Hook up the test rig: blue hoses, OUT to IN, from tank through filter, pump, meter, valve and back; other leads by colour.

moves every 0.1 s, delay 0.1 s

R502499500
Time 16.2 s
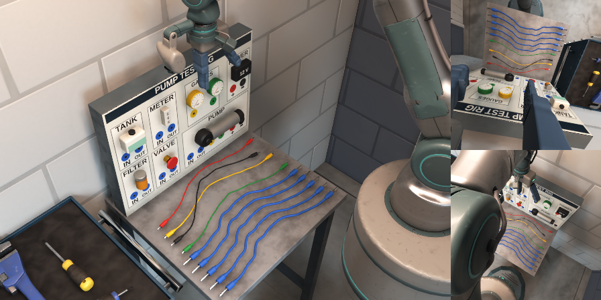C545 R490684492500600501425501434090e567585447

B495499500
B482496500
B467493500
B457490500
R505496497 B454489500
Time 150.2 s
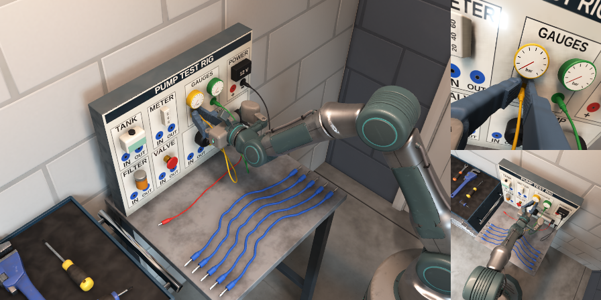C545 R480732523431509571572500570009e585665437

R494499506
R494499506
R494499506
hold
hold
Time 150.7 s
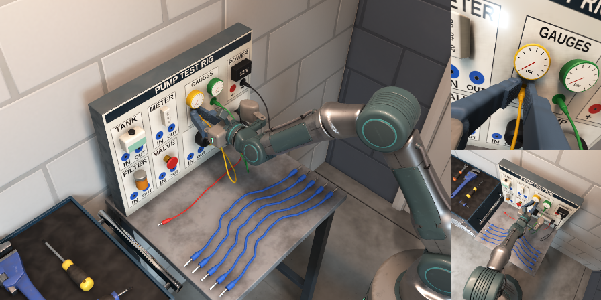C545 R480732524430509571571500570010e585666438

R498499502
R502498499500500500510
R504498499500500500506
R505498499
R507497496
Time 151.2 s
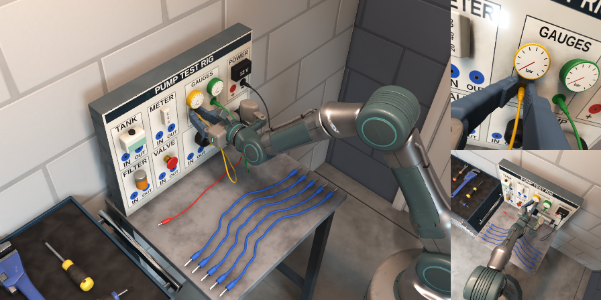C545 R480732524430510571571500570016e586665438

R510496493500500500500
R515494487500500498500
R520492481500501495500
R522490478499502489500
R520490479498503484511
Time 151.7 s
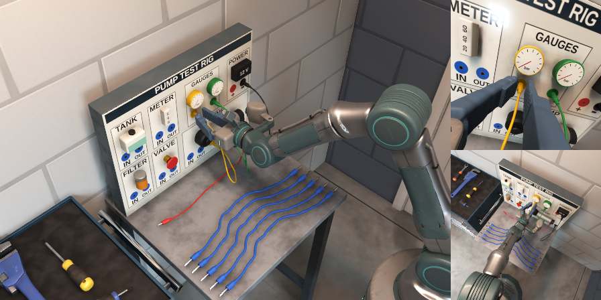C545 R487730517431513572572496569016e594658431

R514493480498502483500
R507497480497500484518
R499504479495497485500
R493509477493494486503
R487518476492488486500
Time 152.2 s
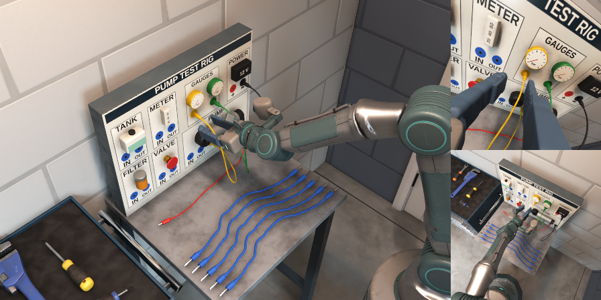C545 R491729506438537570567479571039e601654423

R483525474491483487500
R481530473490480489500
R480531473490478491500
R480533473490477492500
R480533473490477493500
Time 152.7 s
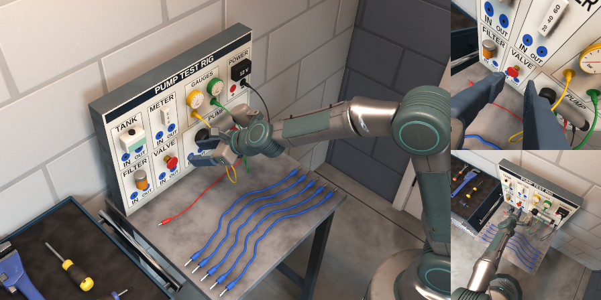C545 R482743493431559543539480590039e597656426

R480531473490477496500
R481529475490477499500
R484525478492480504500
R486521481494484508500
R488516485496487511500
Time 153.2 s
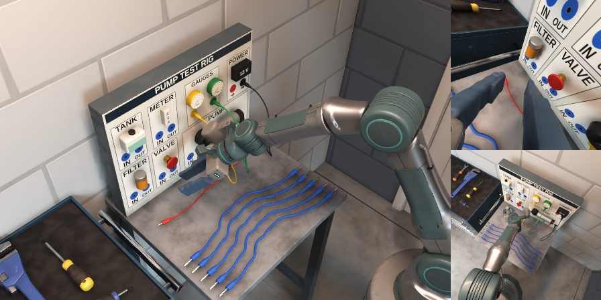C545 R470760479425566502498495600039e586664436

R489515486497490512500
R488517485499491514500
R486519484500491517500
R483523484501492518500
R482525486502493517500
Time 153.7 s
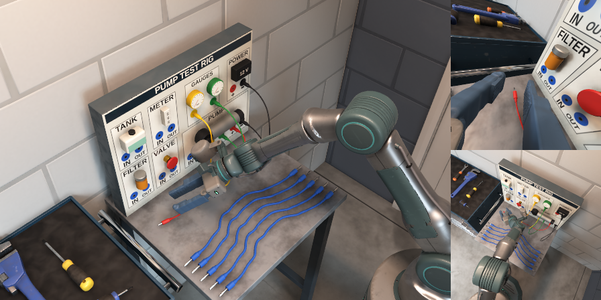C545 R462770470413546483479496598039e576674444

R485523493502495513500
R490520500501498508500
R494513503
R497507503
R499502501
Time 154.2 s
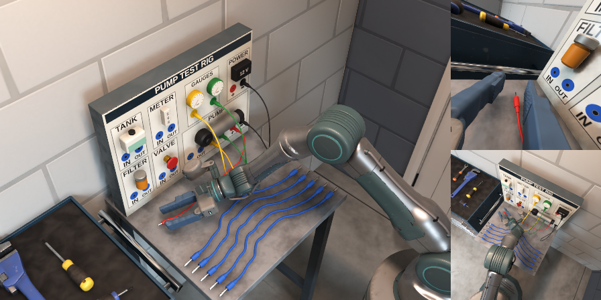C545 R455782468407529477473489596039e565688450

R501500500
hold
hold
hold
R501501499500496500479
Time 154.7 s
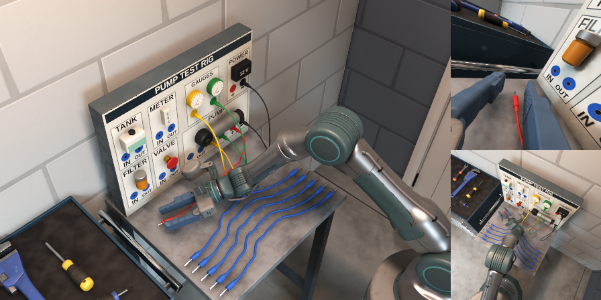C545 R454783468407529477473489596039e564689450

R501503499500491500500
R500504499500490500500
R501504499500491500500
R501504498500494500500
R501506499
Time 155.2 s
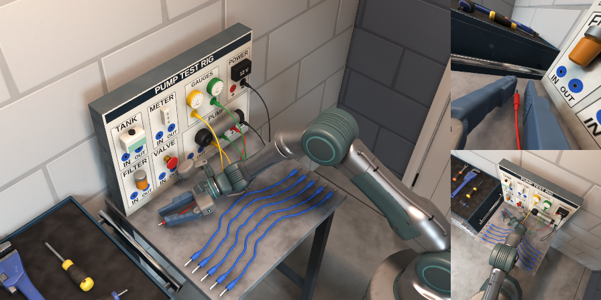C545 R454785467411530465461489591018e563694454

R501508499
R501509500
R501507500
R502503500500500501500
R502502500
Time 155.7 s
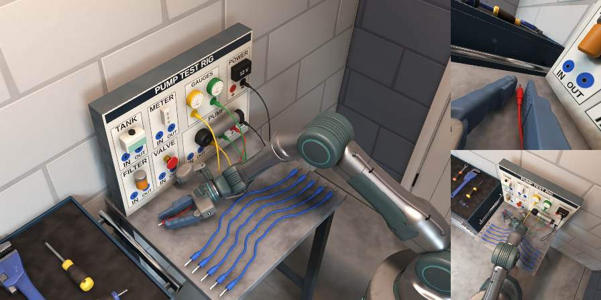C545 R454789467412529463459489590018e561698456

hold
hold
R502503500501500499482
hold
hold
hold
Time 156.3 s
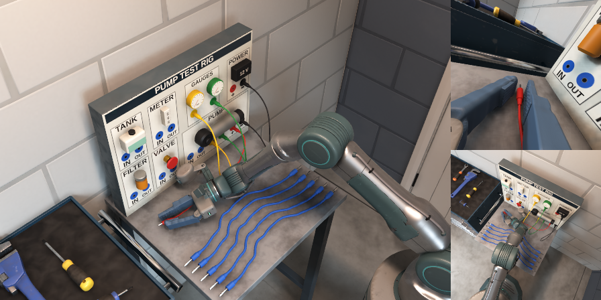C545 R454790467412529463459489590013e561698456

R501501501500500500500
hold
hold
hold
R503497499
R506491496500500499500
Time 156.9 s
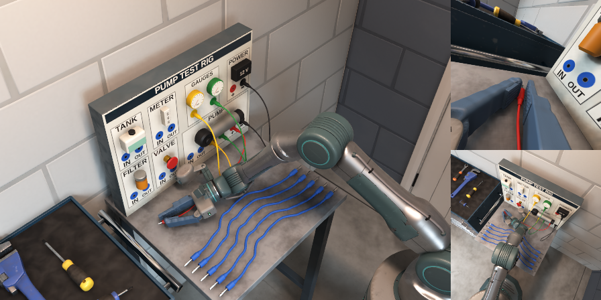C545 R454790467412529463459490590009e561698456

R512477490500499493500
R519465485501500487500
R528461487503503483500
R535464494504506480500
R542471507504509479500
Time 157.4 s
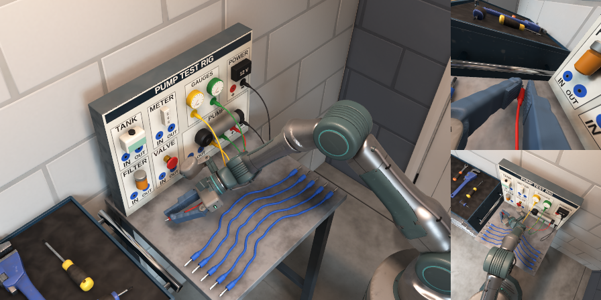C545 R461778462417544465459495591009e570681448

R546479517505512480500
R546486522506513482500
R544488522507514483500
R543488522508516485500
R544487523509517487500
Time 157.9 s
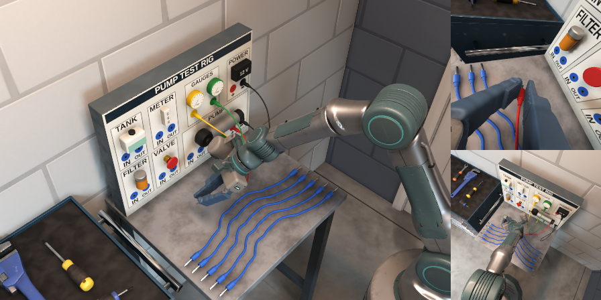C545 R484767470432572488479497598009e590662436

R547486525510518492500
R548483528510519497500
R547480529510519501500
R545477530511519504500
R540473533511518506500
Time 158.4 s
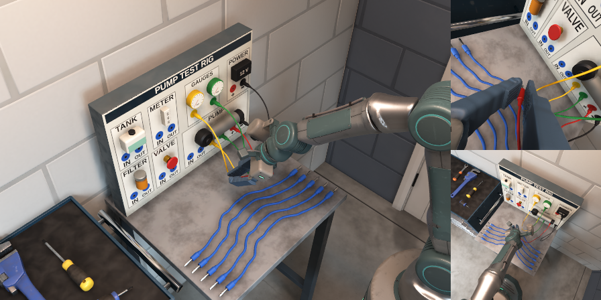C545 R508759484441578522511481598009e608652424

R533469537512518508500
R525468542512518509500
R516468546513517510500
R509468548513515511500
R504467548512513512500
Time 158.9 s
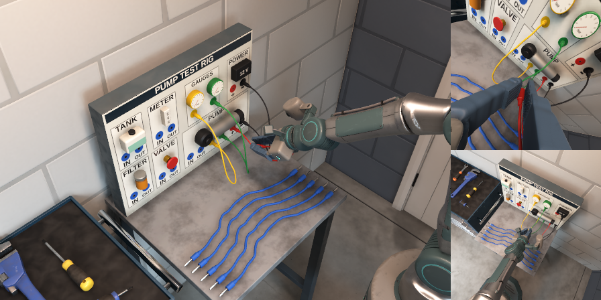C545 R524741506443558559548465581009e619649419

R501469546510511514500
R499473543509508515500
R495482543508505514500
R491490544506503511500
R486501542503501507500
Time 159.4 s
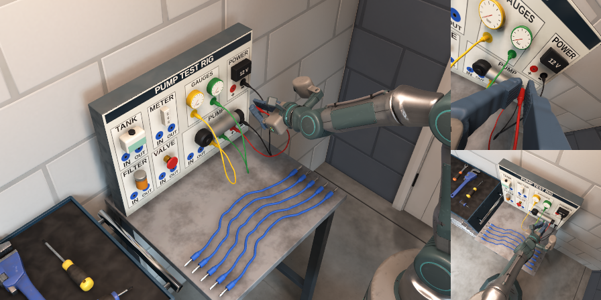C545 R523728528442535574567468567009e615651425

R484510536
R484510529501500501500
R486506522
R490502513
R493499507
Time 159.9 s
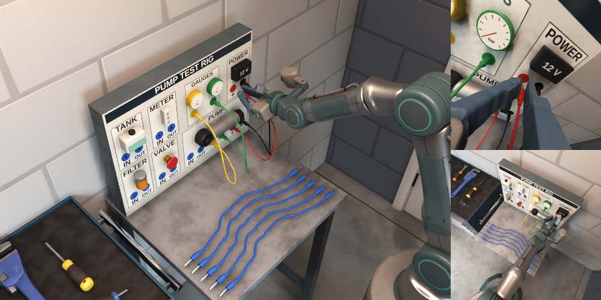C545 R514731547441529575569470566009e604658440

R497498502
hold
hold
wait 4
R500499498
hold
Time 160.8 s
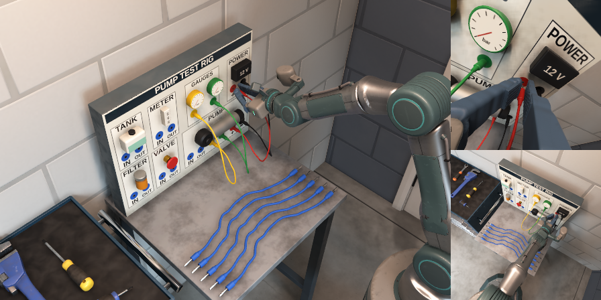C545 R513732549441529575569470566009e602659441

hold
hold
hold
R499499501
R497500502
R497500503
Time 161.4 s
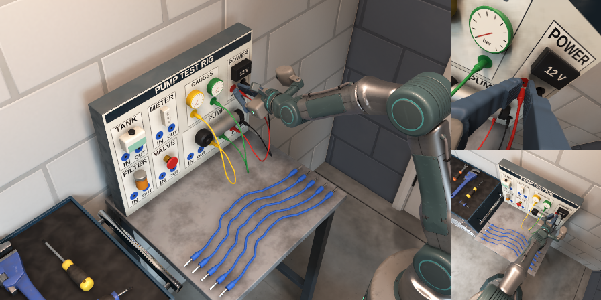C545 R512732549441529575569470566009e602659442

R497499503
R498498503
R498498502
R498498502
R497499502
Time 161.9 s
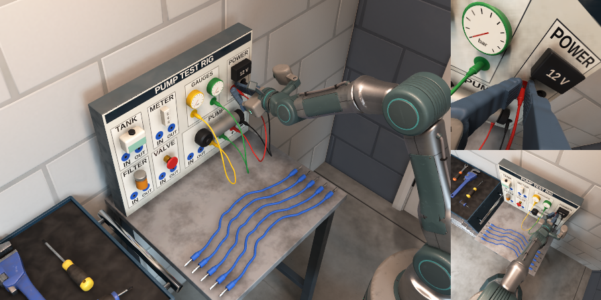C545 R510732551441529575569470566009e601660443

R496498503502499502500
R496497502505498504500
R496497502504498504500
R496496502
R495496502
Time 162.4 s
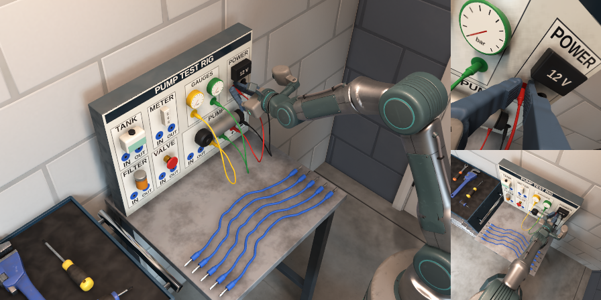C545 R509732552439524575569470566009e599661445

R500498499
hold
hold
hold
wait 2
R499496498501500500510
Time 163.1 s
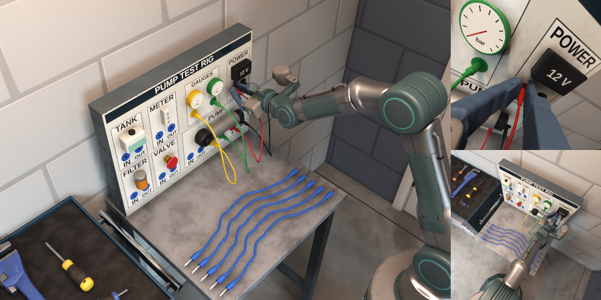C545 R509732552439524575569470566009e599661445

R499496498501500501507
hold
hold
R499498498502499501500
R500498498505497504500
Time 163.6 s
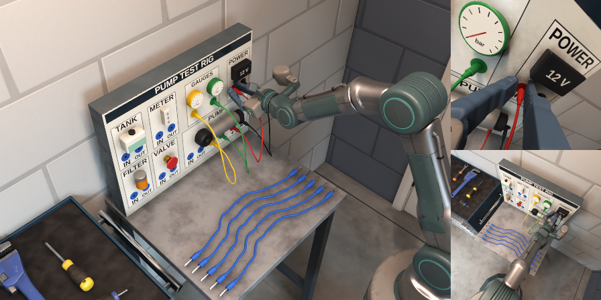C545 R509732552439523576570470565016e599661445

R501498497507496507500
R501499496507496508500
R501499495505497506500
R500499496
R499499497501500500500
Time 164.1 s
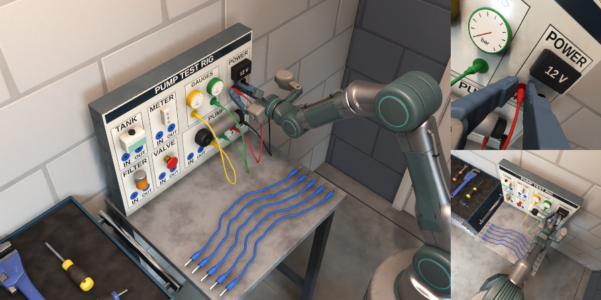C545 R509731552433508574569471566016e598663449

hold
R499499497500500500484
hold
hold
hold
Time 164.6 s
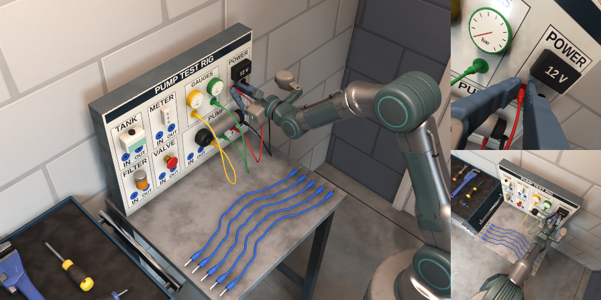C545 R509731552433508574569470566010e598664449

hold
hold
R498499498
R496499500
R494499502
R492499504
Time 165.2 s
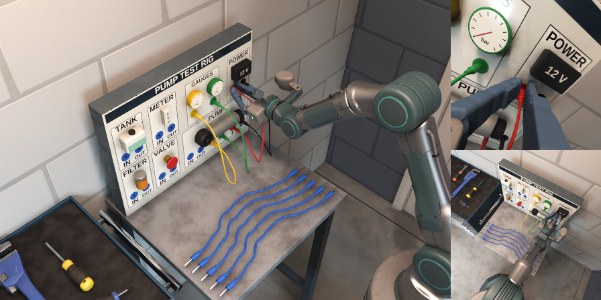C545 R509731552433508574569470566009e597664449

R492499505
R492499504
R491499505
hold
hold
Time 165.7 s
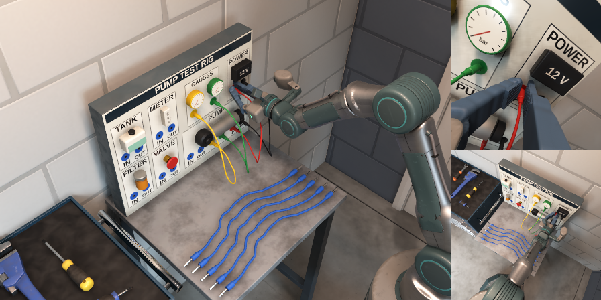C545 R508731553433508574569470566009e597665450

R496499502
R500499499500500500510
R502499499500500500507
R503498499
R505498497
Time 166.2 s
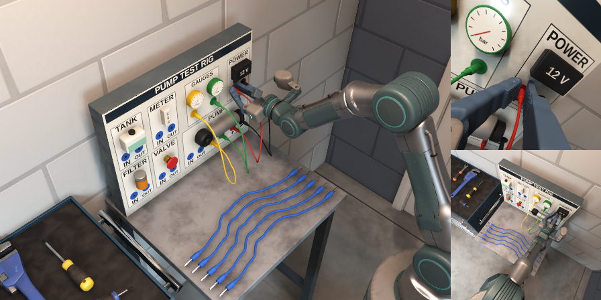C545 R509732553433508574569470566016e597664450

R508496492
R513494485
R519492478499500499503
R525489470498500498500
R531487463497499497512
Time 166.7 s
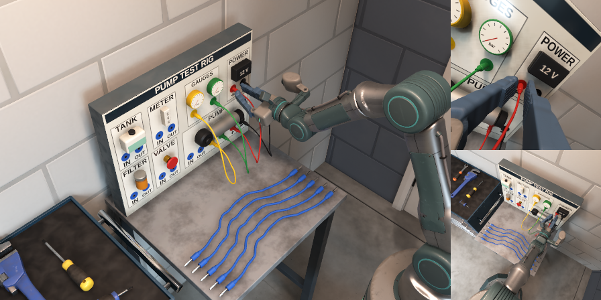C545 R515729546433509574569470566016e602660445

R536489460496499496500
R540493459495500495511
R541496458495502494500
R540497457496502493505
R529502458498502489500
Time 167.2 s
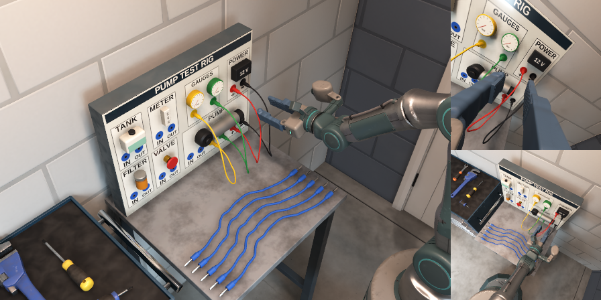C545 R536726524435520573567469568043e620650424

R514508462498501485500
R494514467497498482500
R481518470495494481500
R471521468493489482500
R467523464491485483500
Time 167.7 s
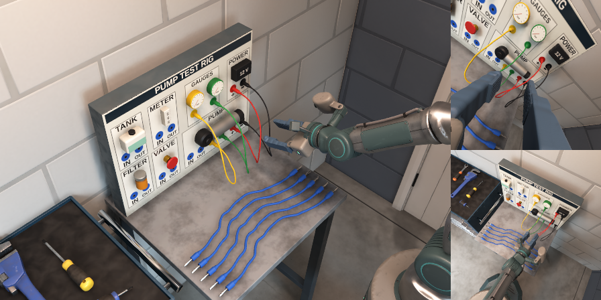C545 R536732505441542569553455572044e630647410

R466524463490482485500
R466524463489481485500
R468523464489482485500
R468522464490481487500
R468521463490480488500
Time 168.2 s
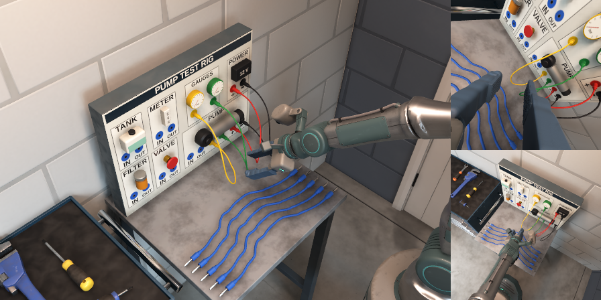C545 R518746486440570539513461591044e622648415

R469520465489480489500
R472519468488481493500
R474518471488482497500
R478515475488483502500
R480513477488484505500
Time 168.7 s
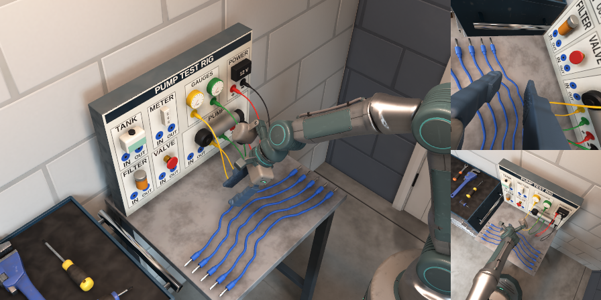C545 R502758469443582502475480595044e607652423

R480512479488485509500
R479513478488485511500
R477515476488485513500
R474517473487484514500
R473519472487484515500
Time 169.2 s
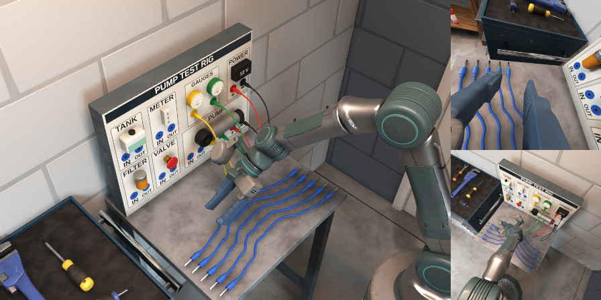C545 R489765455434568467451494587044e593659434

R473519472488485517500
R475519473489488519500
R478520476491491519500
R484521483493494515500
R492520490496497509500
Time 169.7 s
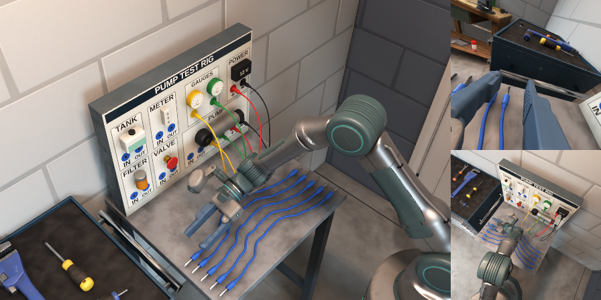C545 R475776441429537440433491574044e573677445

R498515496498499504500
R501510499
R502505500
hold
hold
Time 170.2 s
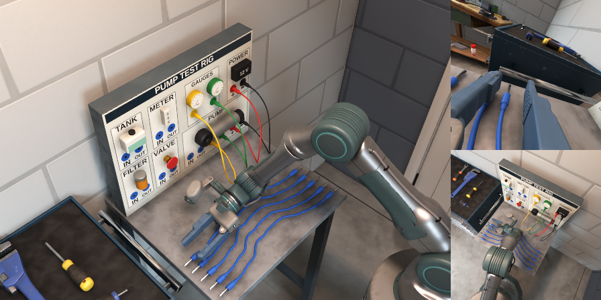C545 R473783439428532438433489573044e567685449

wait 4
R502498501
hold
hold
hold
R504499498501499497492
R507500495503498493479
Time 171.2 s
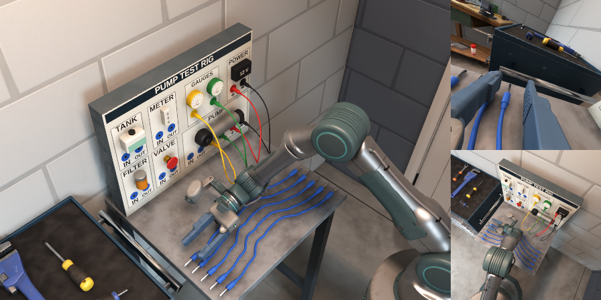C545 R473783439428532438433490573044e567685449

R511501492507496487500
R515502489510495482478
R518502488513497480500
R518503489514499480490
R515505492513500484500
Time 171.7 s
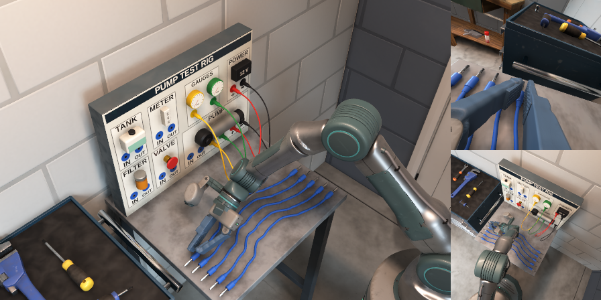C545 R479784435443557441427498568007e571677441

R510509495511500490500
R506512498506499495500
R502512500
R495507506
R490501510
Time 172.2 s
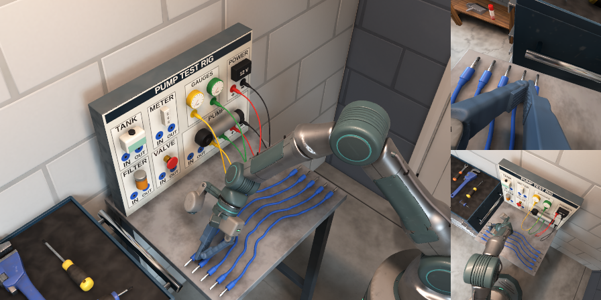C545 R483790433454574451427500568000e572673436

R489497511
R490493510499501501510
R491486507496500504500
R493481505491499509525
R491485506487500515500
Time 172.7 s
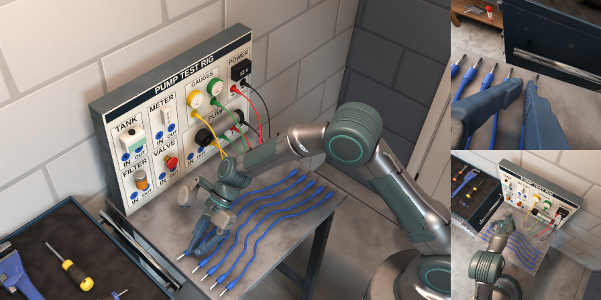C545 R477786438452570448426500568014e570677440

R488492508485501519514
R487496509487503520500
R489496509489504520504
R493496507493504516500
R496498505496503510500
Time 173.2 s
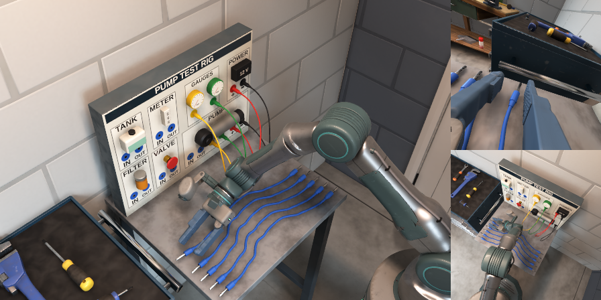C545 R471783442433540437429493570042e567685449

R498498502498502505500
hold
hold
hold
hold
R503500497500504500479
